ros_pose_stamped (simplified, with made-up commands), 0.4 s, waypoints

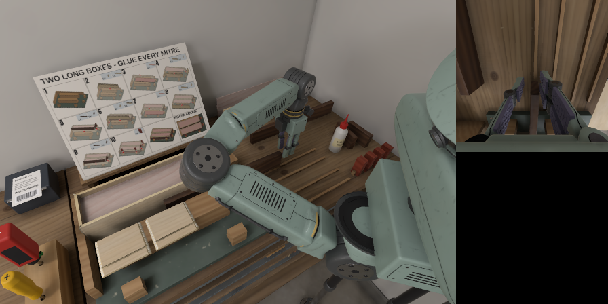R 398 -343 82, 0 0 -100, -71 70 0, 30. Base. Camera 414 300 693, 19 -67 -71, -96 -27 -1
pose: {position: {x: 0.3984, y: -0.3428, z: 0.0818}, orientation: {x: -0.384, y: 0.923, z: 0.001, w: 0.002}}
gripper: {position: 0.0298}
base: {forward: 0.0000, left: 0.0000, turn_left: 0.000}

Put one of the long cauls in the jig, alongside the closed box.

pose: {position: {x: 0.4413, y: -0.3089, z: 0.0813}, orientation: {x: -0.384, y: 0.923, z: -0.001, w: -0.001}}
base: {forward: 0.0000, left: -0.0001, turn_left: 0.000}
